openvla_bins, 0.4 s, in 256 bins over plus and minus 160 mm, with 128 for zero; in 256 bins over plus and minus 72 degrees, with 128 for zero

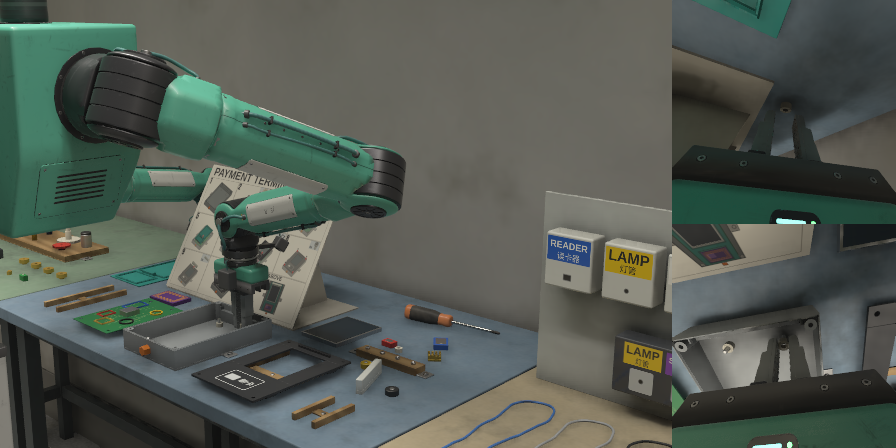R -180 190 1800, 1 97 24, 72 16 -68, 13. L -210 86 2249, 50 86 -10, 51 -20 84, 23. Base. Camera 638, 0 -97 -23

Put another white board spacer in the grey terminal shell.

130 128 129 128 128 128 0 128 128 128 128 128 128 53 128 128 128
